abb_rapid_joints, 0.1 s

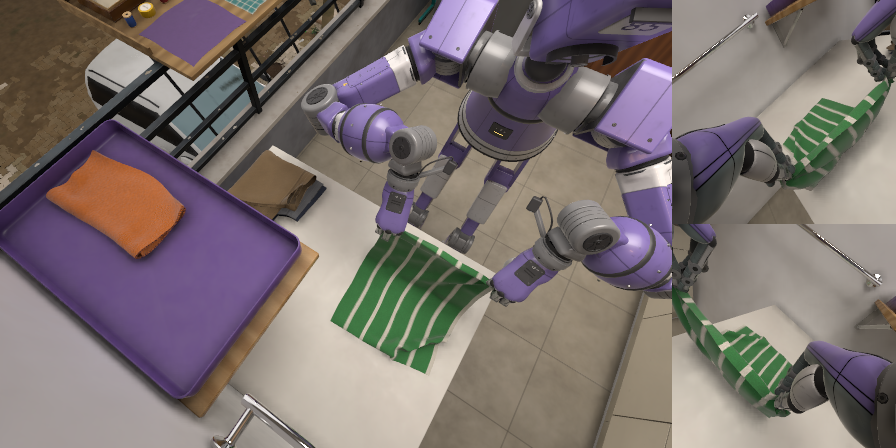R joints 85 42 -53 133 53 -100 59, 431 -89 995, -9 0 -100, 97 24 -9, 0, tips 13 39 125, 20 52 126, 4 51 126, -12 47 122. L joints 77 51 -39 135 58 -100 49, 429 153 1010, -9 1 -100, -97 24 8, 0, tips 14 -46 125, 22 -49 125, 2 -49 127, -13 -47 122. Torso joints 426. Base. Camera 762 -19 1739, -33 -24 -92, -56 83 -1
T_ROB_R: MoveAbsJ [85.2,41.9,-53.3,133.3,52.7,-100.2,59.0], vmax, fine, tool0;
T_ROB_R: g_MoveTo 0.0;
T_ROB_R: Set_thumb [13.3,39.1,125.4];
T_ROB_R: Set_index [20.1,52.3,126.2];
T_ROB_R: Set_middle [3.6,51.2,126.1];
T_ROB_R: Set_ring [-12.1,47.1,122.0];
T_ROB_L: MoveAbsJ [77.1,50.6,-38.7,135.2,58.3,-99.6,49.3], vmax, fine, tool0;
T_ROB_L: g_MoveTo 0.0;
T_ROB_L: Set_thumb [13.7,-45.6,124.5];
T_ROB_L: Set_index [22.5,-48.8,125.2];
T_ROB_L: Set_middle [2.4,-49.3,126.7];
T_ROB_L: Set_ring [-12.5,-47.3,121.8];
Set_torso [426.3];
Set_base [0.0,0.0,0.0];

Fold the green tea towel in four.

T_ROB_R: MoveAbsJ [85.6,40.9,-53.8,128.7,51.3,-98.0,55.9], vmax, fine, tool0;
T_ROB_R: Set_thumb [17.3,60.8,117.6];
T_ROB_R: Set_index [19.5,38.7,121.3];
T_ROB_R: Set_middle [4.3,45.0,122.9];
T_ROB_L: MoveAbsJ [77.5,49.2,-39.7,130.9,56.4,-97.7,46.4], vmax, fine, tool0;
T_ROB_L: Set_thumb [17.1,-65.7,116.2];
T_ROB_L: Set_index [20.1,-36.3,120.3];
T_ROB_L: Set_middle [4.4,-40.6,122.1];
T_ROB_L: Set_ring [-12.5,-48.0,121.8];
Set_base [0.0,-0.1,0.0];
